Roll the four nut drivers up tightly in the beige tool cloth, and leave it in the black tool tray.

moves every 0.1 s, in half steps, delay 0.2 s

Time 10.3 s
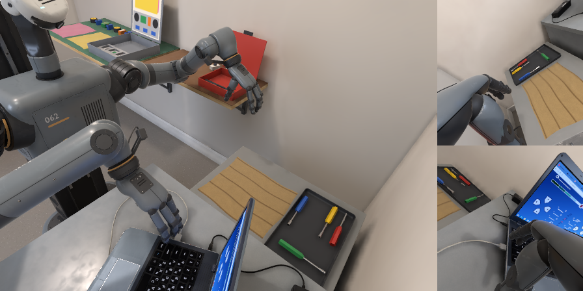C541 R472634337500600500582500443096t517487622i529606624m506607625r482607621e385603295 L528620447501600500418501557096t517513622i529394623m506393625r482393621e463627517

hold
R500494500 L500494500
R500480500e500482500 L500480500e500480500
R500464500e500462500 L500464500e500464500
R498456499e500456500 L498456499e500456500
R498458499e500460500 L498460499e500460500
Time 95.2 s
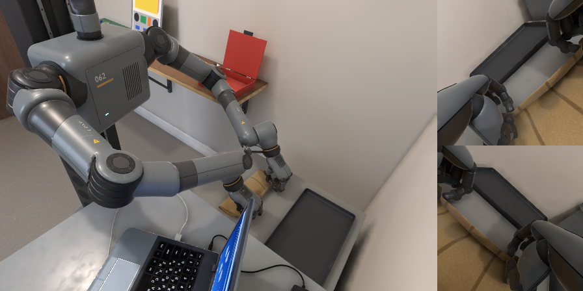C541 R537686375500600500583500444000t517537607i524551608m506545564r486542556e456599334 L566685407500600500433500574000t517464607i524450608m506455563r486457556e503624502

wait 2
R500498500 Li499506497
R500496500t501503499i500500499m500499503r500499503 L500498500t501497499i500501499m500501503r500501503
R501494498t501496500i501508501m500500506r500499505 L500496500t501504500i501492500m500502507r500502506
R501494498t500492500i501513501m500498509r500497507 L501492498t500507501i501487501m500501511r500501507
R500486500t500491501i501513501m500499508r500498507 L501486498t500509501i501487501r500501506
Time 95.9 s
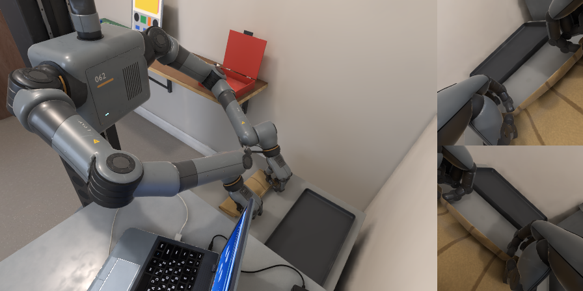C541 R537686375500600500583500444000t517537607i524551608m506545564r487542557e456599334 L566685407500600500433500574000t517464607i524449608m506455564r486458557e503624502

R500474500i501507500m500500505r500500506 L500478500t500506501r500501505
R498456501t500498500m500501503 L499460504t500502500i500497500
R489446507r500501502 L493446510r500500502
R464456521501506502500m500500501 L474456530501498502500e495474543
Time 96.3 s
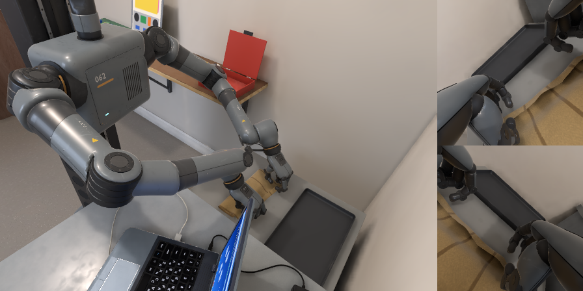C541 R537683374500600500583500444008t517529608i526564609m506543574r487540565e456597333 L566682407500600500433500574009t517471608i525436609m506456574r487460565e504623502

R444474533501510502500 L458476550503496503500e484476558
R443488537501508502500 L457492552503496503500
R453498530501508502500 L464500541
R474504515 L480502523501498502500
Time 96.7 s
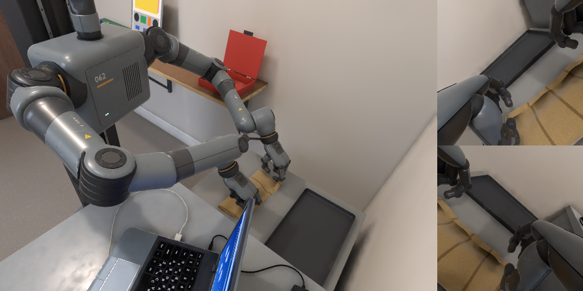C541 R530674379500600501581501441009t517529607i526564609m506544575r487541567e455593330 L561673413499600501432499573009t517471608i526435609m506456575r487460567e503618511

hold
hold
R500500500
hold
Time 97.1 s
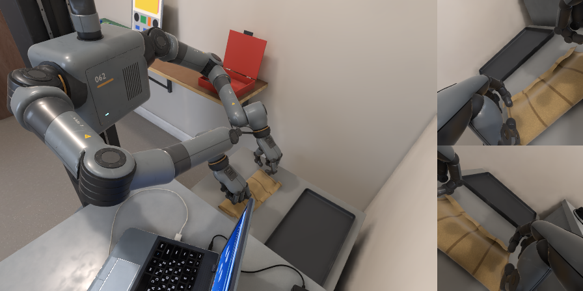C541 R524673383499600502579502438009t517529607i526564609m506544575r487541567e455593330 L556673419498600502430497572009t517471608i526435609m506456575r487460567e500617517

Lt500503504i500496506m500500505
Lt499514512i501483514m500498521
Lt499528515i503468515m500477541
Lt500532511i503467508m500445543
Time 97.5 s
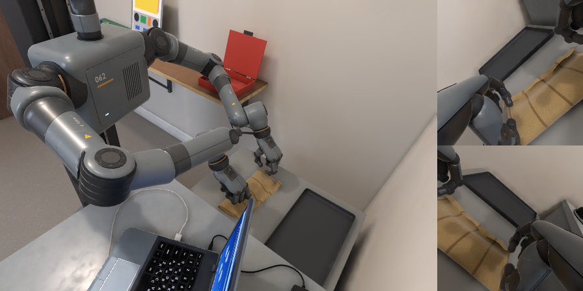C541 R524673383498600502579502438009t517529607i526564609m506544575r487541567e455593331 L556673419498600502431497572015t517475612i526430616m506457581r487460567e500617517

Lt501528504i502475501m500446529
Lt501516499m500463511
Lt500508498m500481500
hold
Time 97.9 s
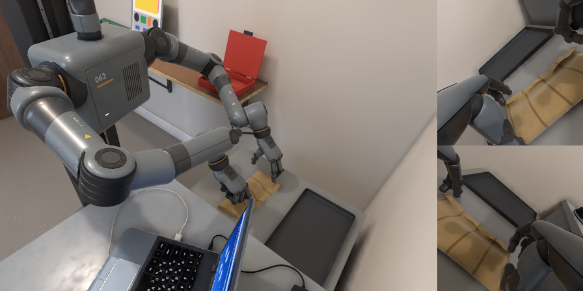C541 R524673383498600502579502438009t517529607i526564609m506544575r487541567e455593331 L556673419498600502431497572091t517508623i529395624m506406625r487460567e500617517

hold
Rt500500501i500501502
Rt500495506i500507509m500500508
Rt499482515i502522516m500507527
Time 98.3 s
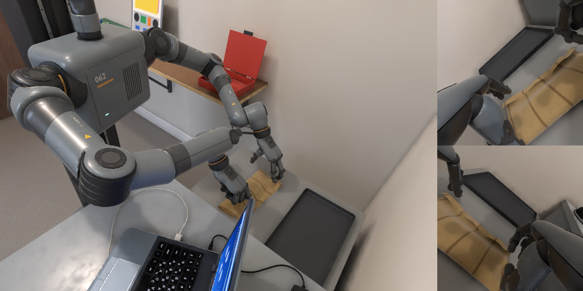C541 R524673383498600502579502438009t517529607i526564609m506544575r487541567e455593331 L556673419498600502431497572096t517513622i529395624m506393624r487460567e500617517

Rt499469515i503535513m500533545
Rt500466508i503532505m500557540
Rt501476501i502518499m500548523
Ri501507499m500531505
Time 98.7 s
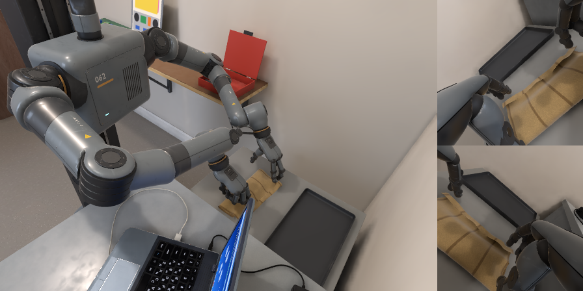C541 R524673383498600502579502438067t516501624i528598625m506571620r487541567e455593331 L556673419498600502431497572096t517513622i529395624m506393624r487460567e500617517

Rt500494499i500503499m500516499
hold
Ri500501500
hold
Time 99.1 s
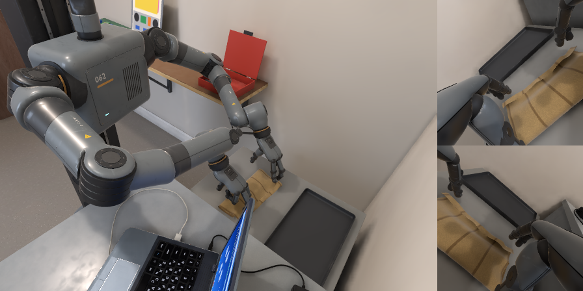C541 R524673383498600502579502438096t517487622i529605623m506606624r487541567e455593331 L556673419498600502431497572096t517513622i529395624m506393624r487460567e500617517

hold
hold
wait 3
R498514501t500504501i500497501m500495500 L501518504499500498500t500491502i500504501m500504500
R496530501498500499500t500505501i500496501m500494500 L500538506497500497500i499505501m500505500
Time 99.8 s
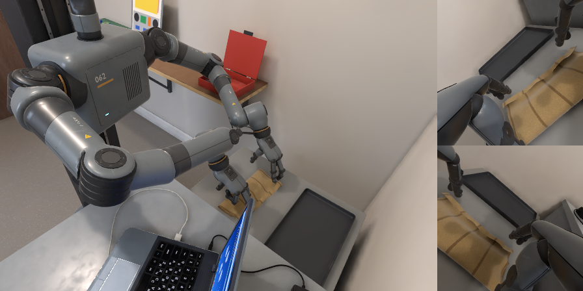C541 R524673383498600502579502438096t517487622i529606623m506607624r487541567e455593331 L556673419498600502431497572096t517513622i529395624m506393624r487460567e500617517

R498534501497500497500t500504501m500494500 L500540506497500497500m500506500
R499532502t500506501i499494501m500494501 L501534504i500502499m500506500
R498528501t500507502i500497501m500498501r500500499 L499530502m500505500
R498526499t500514502i500494501m500495500r500500497 L498528499t500499500
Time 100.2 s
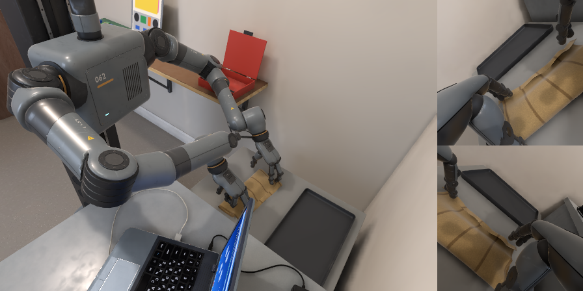C541 R523679383500600500579500438093t517492623i529602625m506601624r487541567e455596332 L557680420500600500430500572087t517505624i528403626m506399624r487460567e497620517

R500524500t500501500i500499500m500500499r500499500 L498518499t500497500i500497499
R500522500t500505501i500498500m500496500r500500499 Lt500499500i500500499
R500514500t500495499i500502499m500500501r500500502 Li500501500m500500501
Rt500501500i500501500m500497500r500500501
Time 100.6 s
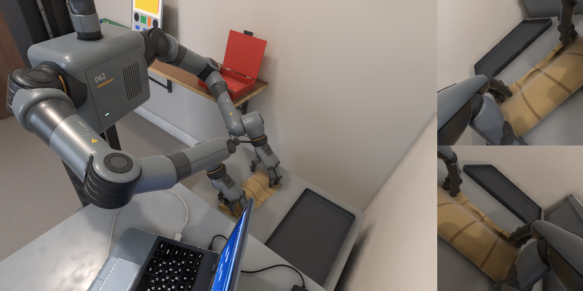C541 R523685383500600500579500438080t517500625i528597626m506598624r487540566e455599333 L557684420501600500430501572084t517502624i528402625m506403624r487460567e496622516

Rt500507500i500497500m500494500r500500498 Lt500501500
Rt500512501i500494501m500492500
Rt500497499i500501499m500499500r500500501
Rt500491498i500502499m500505500r500500502
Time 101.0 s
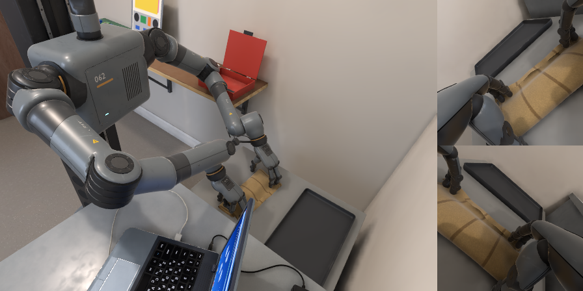C541 R523686383500600500579500438075t517503625i528596625m506594624r487540565e456599334 L557684420501600500430501572084t517503624i528403625m506403624r487460567e496622516

Rt500488498m500507500
Rt500494499m500507500
Rt500499500
Rt500502500i500499500m500502500 Lt500499500i500501500m500501501
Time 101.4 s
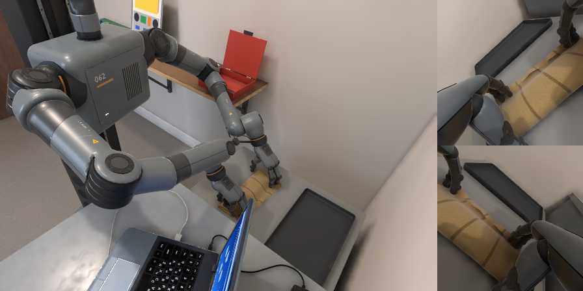C541 R523686383500600500579500438083t517497623i528597625m506597624r487540567e455599334 L557684420501600500430501572084t517504624i528403625m506403624r487460567e496622516

Rt500507500i499494500m500495500 Lt500495500i500505500m500506501
R500504500
Rt500506500i499494500m500494500 Lt500495500i500505500m500505500
R500504500t500506500i499494500m500494501 Lt500495500i499505500m500505500
